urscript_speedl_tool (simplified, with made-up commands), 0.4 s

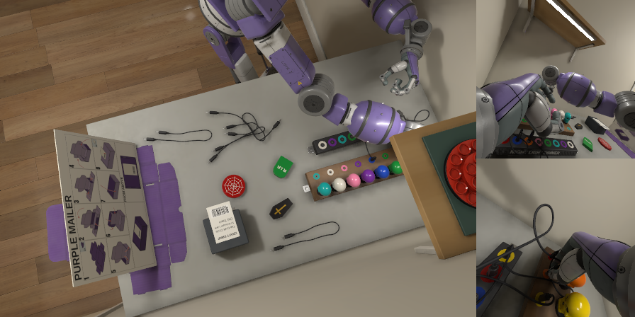R 609 1123 316, 8 100 -5, 98 -7 19, 0, tips 16 36 124, 17 55 126, 7 45 62, -10 43 56. L 462 992 458, -79 31 -53, -41 38 83, 10, tips 17 -29 106, 17 -66 107, 6 -43 74, -10 -40 66. Base. Camera 1181, 1 97 23, 100 -1 0

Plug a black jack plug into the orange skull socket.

right: speedl(in_tool([0.000, -0.002, 0.012, 0.00, 0.00, 0.00]), a=5)
right: rq_move(254)
right: set_thumb([0.004, 0.018, -0.009])
right: set_index([0.002, -0.013, -0.009])
right: set_middle([0.000, 0.000, 0.000])
right: set_ring([0.000, 0.000, 0.000])
left: speedl(in_tool([0.000, 0.000, 0.000, 0.00, 0.00, 0.00]), a=5)
left: rq_move(228)
left: set_thumb([0.000, 0.000, 0.000])
left: set_index([0.000, 0.000, 0.000])
left: set_middle([0.000, 0.000, 0.000])
left: set_ring([0.000, 0.000, 0.000])
set_base([0.000, 0.000, 0.000])
